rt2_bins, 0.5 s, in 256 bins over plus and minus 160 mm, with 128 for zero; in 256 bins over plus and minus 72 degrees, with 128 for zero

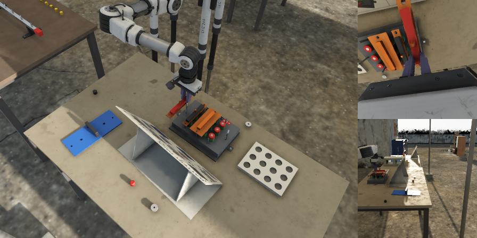R 636 277 949, -1 0 -100, -25 -97 0, 15. Base. Camera 1342 541 1839, -54 -22 -81, -42 91 3

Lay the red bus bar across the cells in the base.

0 127 226 123 128 128 128 254 128 128 128
